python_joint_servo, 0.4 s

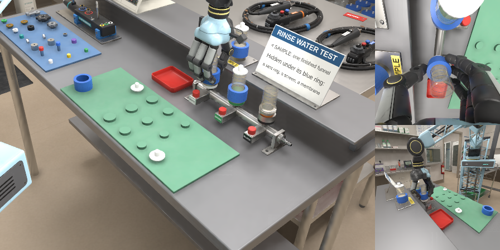R joints -9 64 -44 72 44 65 162, 851 -197 960, -5 2 -100, -93 35 5, 51, tips 0 -35 176, 30 26 177, 0 39 178, -30 25 176. Torso joints 596. Camera -231 -595 1626, 73 32 -60, 42 -91 4
arm.servo_j([-0.156, 1.115, -0.769, 1.250, 0.769, 1.129, 2.823])
arm.gripper.move(0.051)
arm.move_thumb(0.000, -0.035, 0.176)
arm.move_index(0.030, 0.026, 0.177)
arm.move_middle(0.000, 0.039, 0.178)
arm.move_ring(-0.030, 0.025, 0.176)
torso.move(0.596)

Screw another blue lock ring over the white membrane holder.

arm.servo_j([-0.155, 1.117, -0.771, 1.247, 0.771, 1.134, 2.843])
arm.gripper.move(0.058)
arm.move_thumb(0.000, -0.040, 0.176)
arm.move_index(0.030, 0.031, 0.177)
arm.move_middle(0.000, 0.045, 0.178)
arm.move_ring(-0.030, 0.031, 0.176)
